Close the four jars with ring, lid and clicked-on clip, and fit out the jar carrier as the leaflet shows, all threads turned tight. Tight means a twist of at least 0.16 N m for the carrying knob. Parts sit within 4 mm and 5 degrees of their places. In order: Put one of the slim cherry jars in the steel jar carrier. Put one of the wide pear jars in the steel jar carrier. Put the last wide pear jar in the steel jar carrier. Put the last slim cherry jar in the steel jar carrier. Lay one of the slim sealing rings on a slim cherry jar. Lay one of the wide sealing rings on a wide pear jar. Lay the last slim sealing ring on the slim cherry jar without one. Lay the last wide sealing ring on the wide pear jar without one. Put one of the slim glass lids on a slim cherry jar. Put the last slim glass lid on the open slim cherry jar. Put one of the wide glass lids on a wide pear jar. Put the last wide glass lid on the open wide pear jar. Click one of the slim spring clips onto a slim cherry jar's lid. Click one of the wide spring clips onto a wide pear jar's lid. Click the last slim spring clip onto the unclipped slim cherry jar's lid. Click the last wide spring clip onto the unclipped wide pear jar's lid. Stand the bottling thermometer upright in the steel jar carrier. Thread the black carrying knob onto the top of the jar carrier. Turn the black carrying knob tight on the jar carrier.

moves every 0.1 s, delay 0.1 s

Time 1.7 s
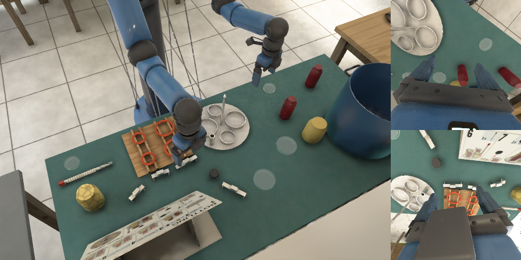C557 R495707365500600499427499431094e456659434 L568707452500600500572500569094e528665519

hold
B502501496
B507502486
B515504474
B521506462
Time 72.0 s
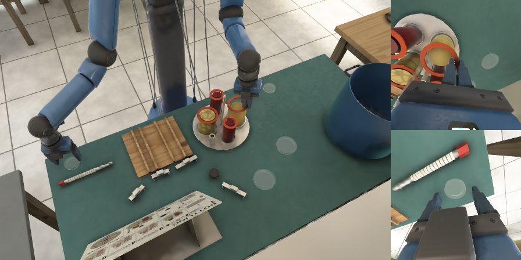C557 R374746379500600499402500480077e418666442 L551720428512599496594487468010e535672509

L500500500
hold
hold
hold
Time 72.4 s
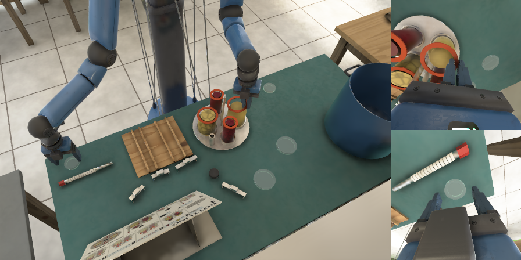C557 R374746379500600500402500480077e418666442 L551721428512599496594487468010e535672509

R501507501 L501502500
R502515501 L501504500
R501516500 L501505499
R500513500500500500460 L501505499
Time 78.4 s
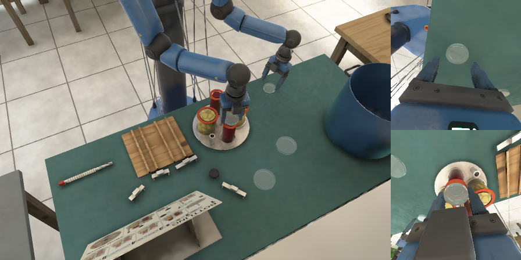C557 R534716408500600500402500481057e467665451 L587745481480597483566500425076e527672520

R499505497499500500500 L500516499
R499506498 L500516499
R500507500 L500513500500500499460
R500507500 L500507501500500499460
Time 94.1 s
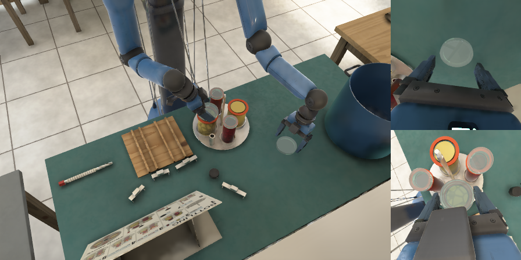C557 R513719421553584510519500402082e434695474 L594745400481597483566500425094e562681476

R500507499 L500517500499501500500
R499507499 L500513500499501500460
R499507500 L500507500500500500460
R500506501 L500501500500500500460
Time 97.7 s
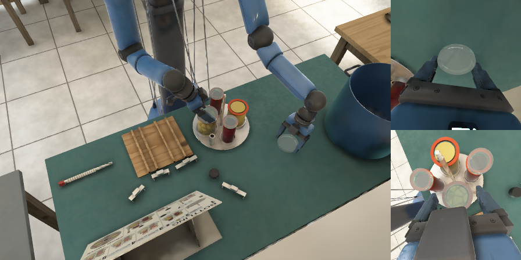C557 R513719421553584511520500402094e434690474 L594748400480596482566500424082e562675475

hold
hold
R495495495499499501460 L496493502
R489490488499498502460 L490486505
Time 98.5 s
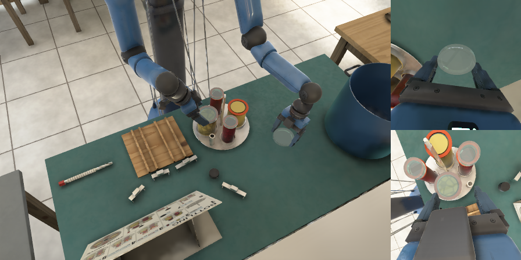C557 R505714411549586512526498403079e438690469 L586738403481597482566499425082e556680482

R462512462496492507468 L465466516
R463518463496491507500 L465467517
R463521464496491507500 L464470519
R463521464495491508500 L462474521
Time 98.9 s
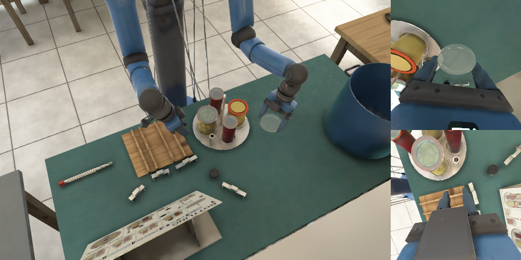C557 R488719394540591513538497407032e441690459 L571723410481597482566499425082e548685491

R462518463494490508500 L461483523
R462515461494489509500 L460493525
R463513459494489509500 L461503527501499500500
R463512458494489509500 L465510526
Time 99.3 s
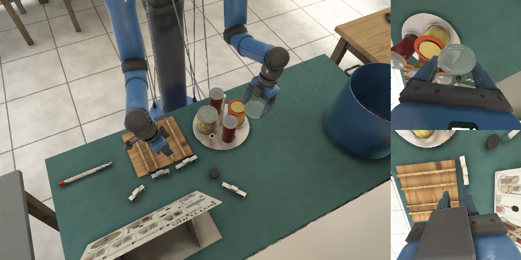C557 R472727378527596511552495415032e442688448 L554716420481597482566499425082e540689501

R463514459494489510500 L474511520500500501500
R464516459493488510500 L484508512
R465517460493487510500 L493504506
R468517462494488510500
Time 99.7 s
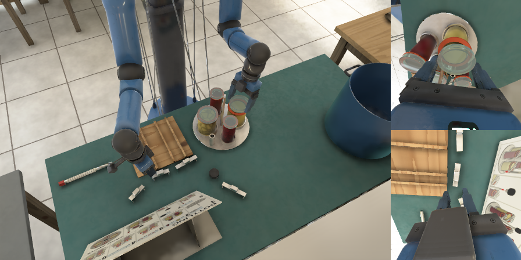C557 R456733360513599507567496425032e441683435 L542720429481597482566500425082e536690512

R475513471495491508500
R484509482496494505500
R492505492497497503500
hold
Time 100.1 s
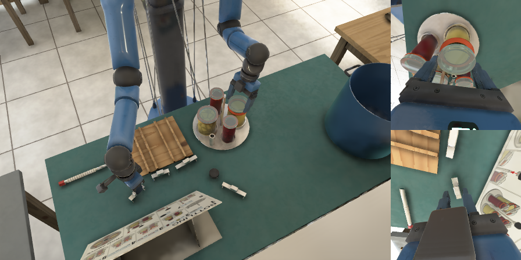C557 R445739347501600501577500436032e440679426 L542720429481597483566500425082e535690513

hold
hold
R502504500500499500500 L500502500
R503508500 L500505501
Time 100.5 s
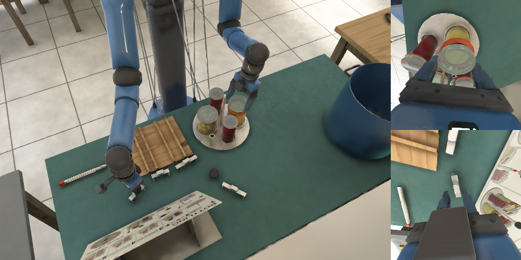C557 R445739346500600500577500436032e440679426 L542720430481597482566500425082e535690513

R502512500500499500500 L500507501
R501514500 L500507501
R500512500 L500507501
R500509500 L500506500
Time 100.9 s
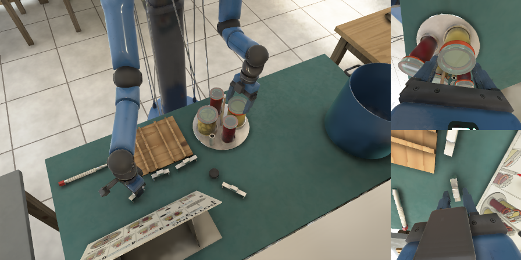C557 R446744346500600500578500438032e440679426 L542723430481597483566500425082e535690514

L500503500
hold
hold
R500500500500500500468
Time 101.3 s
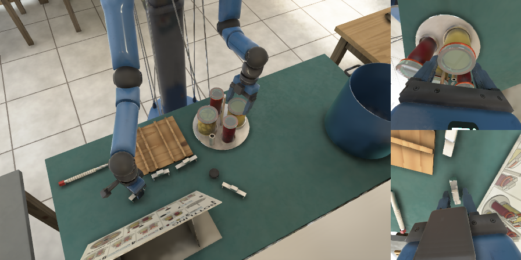C557 R446747346500600500578500438032e440679425 L542725430481597482566500425082e535690515

hold
hold
hold
hold
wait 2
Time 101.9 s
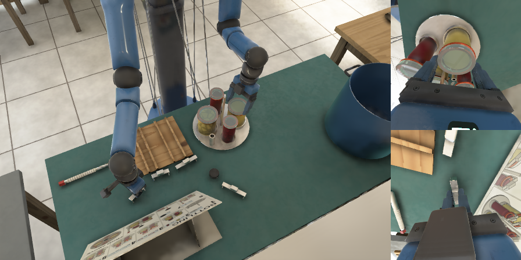C557 R446747346500600500578500438015e440679425 L542725430481597482566500425082e535690515

hold
hold
hold
L500500500500501500512
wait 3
L500500500
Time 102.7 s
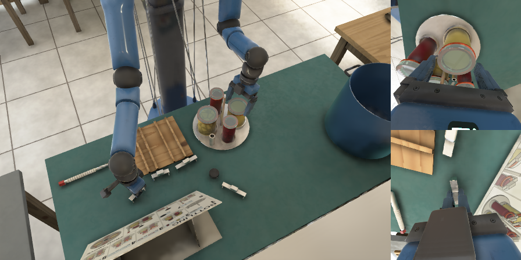C557 R446747346500600500578500438015e440679425 L542725430480597483566500425094e535690515

hold
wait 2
R500492501 L500493501
R501484501 L500486499
R505476504 L502484491500503499500
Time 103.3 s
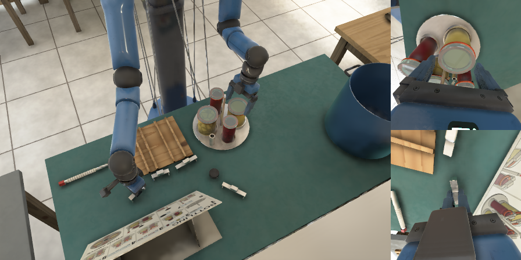C557 R446744346500600500578500438015e440679426 L542723430480597483566500425094e535690514

R512472509 L505486481500507498500
R522471516 L511488469500512497500
R531473522 L516490460500515497500
R537479527 L519493457500516497500
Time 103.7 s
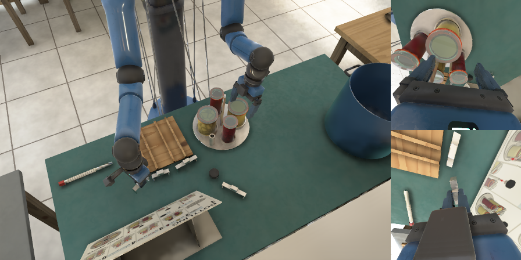C557 R453732351500600499578500437015e442681430 L545717419482597485555498416094e538689503

R539486530 L521496459500517496500
R541493532 L522498462500517496500
R541499532 L521501463500517496500
R541502532 L520505464500516496500
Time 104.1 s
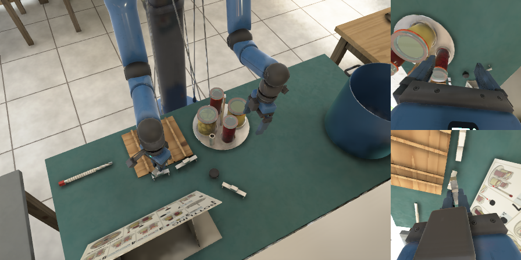C557 R470727365500600499578500437015e446684438 L555716401483598491531496405094e544683483

R542503532 L517508466500516496500
R542502531501500500500 L511514468499517496500
R541502531 L505520471499517496500
R540502531 L501526476499516496500
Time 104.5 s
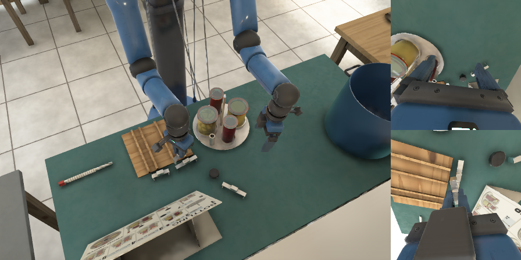C557 R488728378499600500578500437015e450686446 L561721387487599495505496400094e548674468

R537502529 L498529481499516496500
R528502522 L496530485500516496500
R518502513 L496529488500515496500
R508501506 L497522492499511497500
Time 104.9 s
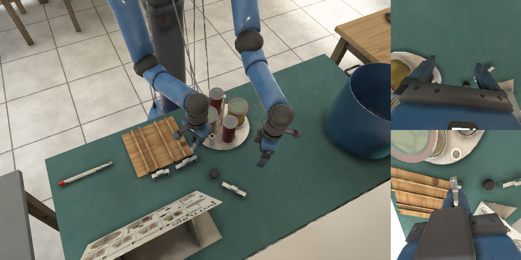C557 R502729390500600500578500437015e453687450 L560733378491600499480497402094e548667458

L498514495499507498500
L499507498
hold
hold
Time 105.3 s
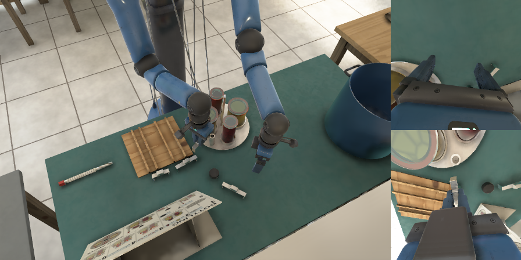C557 R503729390500600500578500437015e453687450 L560739376493600499471497404094e548663454

hold
hold
hold
B501497501
B503488504
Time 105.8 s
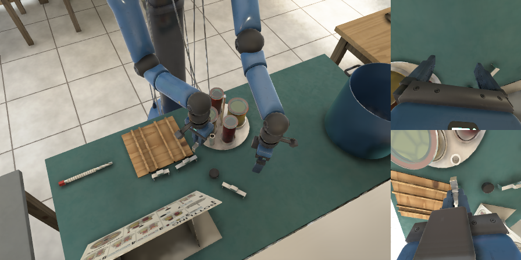C557 R503729390500600500578500437015e453687450 L560739376493600498472497404094e548663454

B506474508
B509462512
B512452514
B513445516
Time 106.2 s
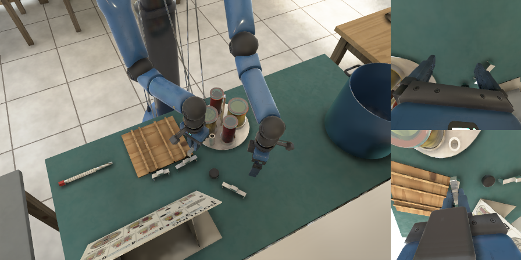C557 R497729383500600500580500440015e447687443 L554739371493600498475496403094e541663449

B514442518
B515443519
B514446517
B512452515
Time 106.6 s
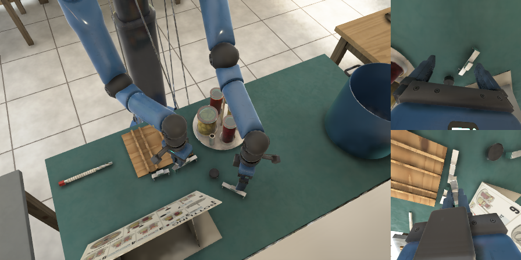C557 R484729367500600500583500444015e431687425 L541739357494600498480497402094e525663436

B509461512
B507471509
B504485505
L502499502
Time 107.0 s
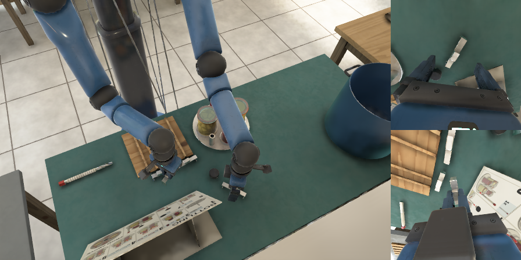C557 R476729356500600500585500447015e420687411 L533739349494600498483497401094e513663425

hold
hold
hold
hold
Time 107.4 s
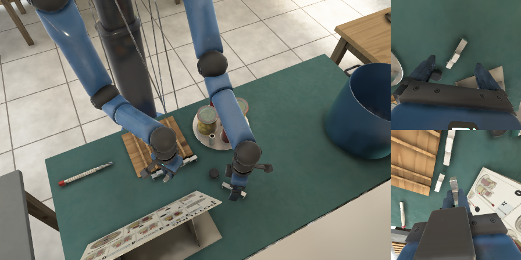C557 R477729357500600500585500447015e420687410 L535739350493600497483496401094e513663425

hold
hold
hold
hold
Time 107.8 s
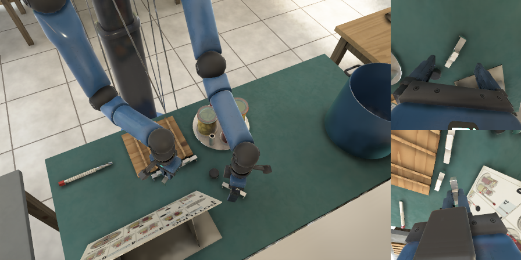C557 R476729356500600500585500447015e420687410 L534739349494600498483497401094e513663425

L504497507
R501499500 L509494515
R507497503500502500500 L517491527
R515494508500505500500 L523490538
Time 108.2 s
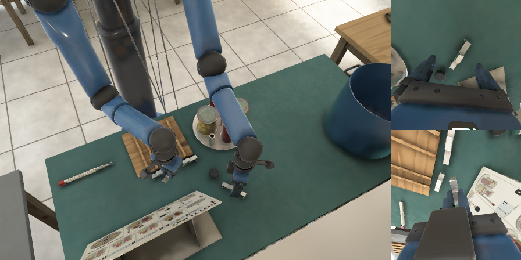C557 R477729357500600500585500447015e420687410 L537737354494600498483497401094e513666428

R529490516500508500500 L527491545
R540487521500510500500 L529493547
R546485523500512500500 L529495547
R547484524500513500500 L528496547
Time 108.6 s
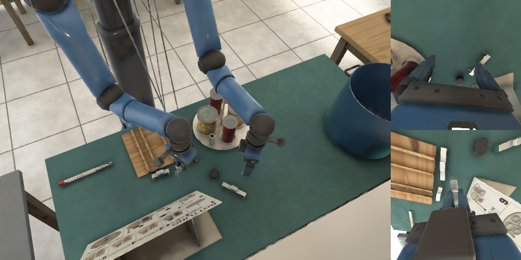C557 R491724364500600500577500436015e426685409 L549733373494600497483496401094e514677443

R546483524501512500500 L528497546
R545482524501512500500 L528498546
R545480524500512499500 L528498546
R544479525500512499500 L529497547
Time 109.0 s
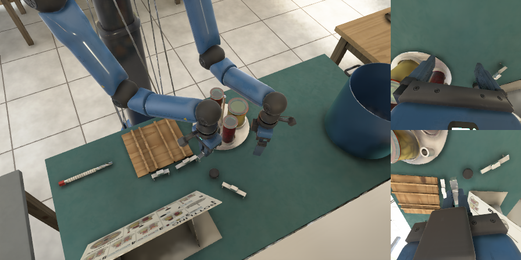C557 R512717375499600500563500422015e440679408 L561732394494600497483496401094e515682456

R542478526500512500500 L529497547
R539478527500512500500 L528497546
R532483531500510500500 L528496545
R524489535500509500500 L527496546
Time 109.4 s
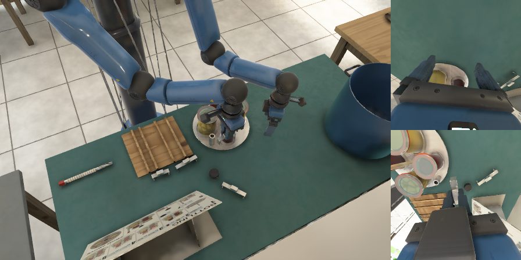C557 R530707387500600500548500412015e455671409 L574731414494600497483496401094e516685465

R514497540500510499500 L526496546
R505503542500509499500 L525496543
R499506534501507500500 L519497532
R497506522501505500500 L512498520
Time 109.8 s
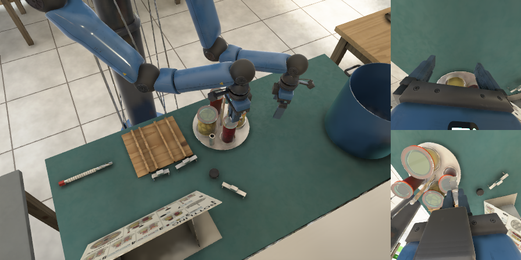C557 R535707404500600499535499406015e459669417 L585729434493600497483496401094e519685472

R498503510 L506500509
R499501502
hold
hold
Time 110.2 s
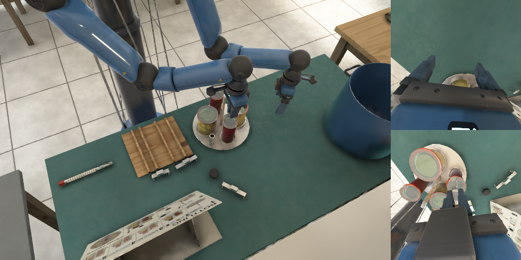C557 R534708408500600500532500405015e458671419 L587729437494600498483496401094e520685473

R499503500
R499506499500501501500
R499511499
R500514499
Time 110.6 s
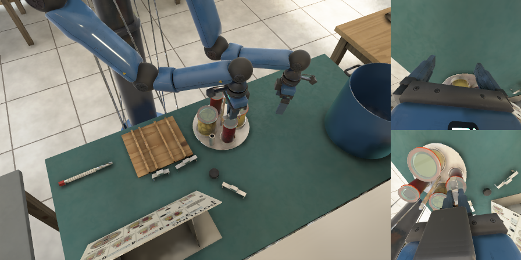C557 R534710408499600500531500405015e458671419 L587729437494600498483497401094e520685473

R500516500
R500514500499500499500
R500511501
R500508501
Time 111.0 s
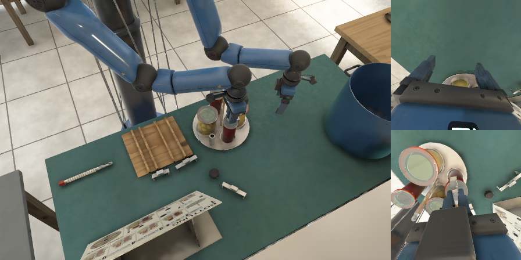C557 R534716408500600500531500405015e456672419 L587729437494600498483497401094e520685473

R499510500
R499512500
R500513500
hold
